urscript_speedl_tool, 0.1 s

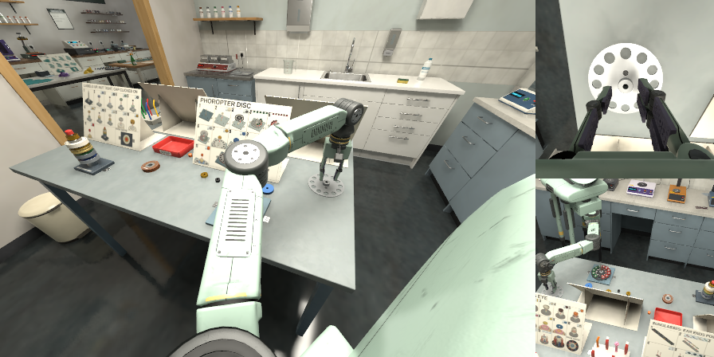R 240 440 543, 0 100 0, -97 0 23, 41. Base. Head -34 40. Camera 492, 0 64 76, 100 0 0

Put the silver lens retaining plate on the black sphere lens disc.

speedl(in_tool([-0.001, 0.002, 0.071, 0.00, 0.00, 0.00]), a=5)
rq_move(167)
set_base([0.000, 0.000, 0.00])
set_head([0.00, 0.00])
